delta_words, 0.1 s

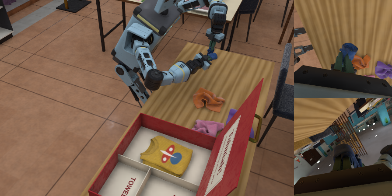R 436 1055 1576, 74 6 67, -61 -34 71, 3. L 429 1000 1598, -8 100 1, 66 6 -75, 6. Base. Camera 2056, 0 67 74, 100 0 0

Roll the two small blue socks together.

R down 1 tipnear 7 ccw 1 tipright 5 close 3 L right 3 down 3 near 3 tipaway 0 close 1 B500500500
